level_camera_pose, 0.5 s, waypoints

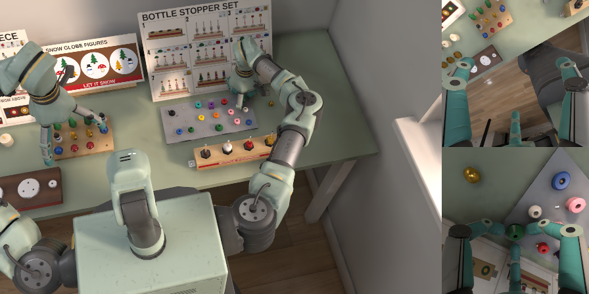R 110 1302 887, 0 100 0, -95 0 -31, 39, tips 0 -28 133, 24 14 133, -23 13 133. L -332 940 540, 0 100 0, 98 0 22, 142, tips 0 82 147, 71 -41 147, -71 -41 147. Base. Camera 1315, 3 88 47, 100 -3 0
R527825472500600500405500469039t500500500i500500500m500500500 L417735385500600500598500522142t500500500i500500500m500500500 B500500500

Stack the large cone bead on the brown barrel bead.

R527827471500600500405500469028t500506500i496498500m504498500
